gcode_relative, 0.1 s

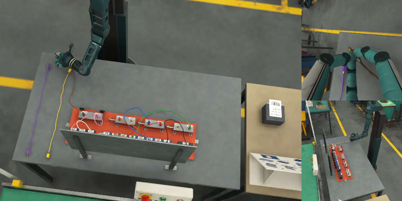R 208 -280 50, -38 -69 -62, 30 54 -79, 1, tips 0 0 148, 11 6 151, -11 6 151. Base. Camera 1212 304 1927, -39 2 -92, -11 99 6

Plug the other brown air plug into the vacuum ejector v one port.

G91 G1 X12.4 Y8.1 Z14.2 A0.0 B-0.4 C1.3 S19.9
